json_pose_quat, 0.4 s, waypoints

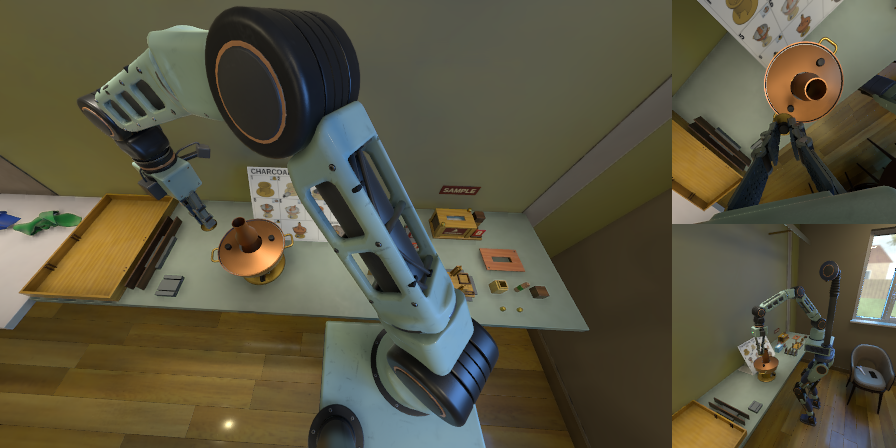R 322 496 1029, 0 1 -100, -45 -89 -1, 16. Base. Camera -7 138 1492, 58 3 -81, 5 -100 0
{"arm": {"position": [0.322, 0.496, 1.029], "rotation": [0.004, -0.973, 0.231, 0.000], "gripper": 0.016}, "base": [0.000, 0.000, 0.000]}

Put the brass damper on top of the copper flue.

{"arm": {"position": [0.329, 0.450, 1.054], "rotation": [-0.002, -0.996, 0.090, -0.001], "gripper": 0.000}}
